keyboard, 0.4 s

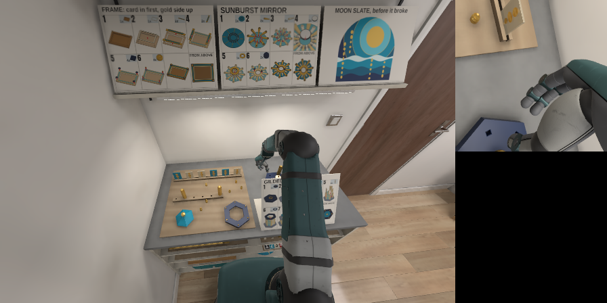R 232 735 634, 41 90 -18, -50 38 78, 36, tips 15 21 124, 23 72 125, 7 73 125. Base. Camera 1706, 0 68 74, 100 0 0

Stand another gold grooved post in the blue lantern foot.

> a70 r4 s28 k11 q35 l6
